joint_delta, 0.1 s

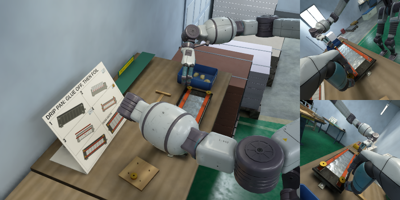R joints 89 39 -71 82 121 -68 -70, 732 -66 101, -6 27 -96, -17 94 28, 35, tips 21 31 153, 29 85 155, 6 86 155. L joints 100 55 -83 75 121 -83 -89, 731 361 105, 0 -1 -100, 25 97 0, 18, tips 21 -39 153, 30 -79 155, 5 -76 155. Torso joints 486. Base. Camera 425 1113 962, 31 -71 -64, -92 -40 0

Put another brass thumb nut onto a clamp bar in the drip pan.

R501499500500500500501499t500501500m500500500 L505471494485494469463485t502483495i500512496m500505498 B500500500
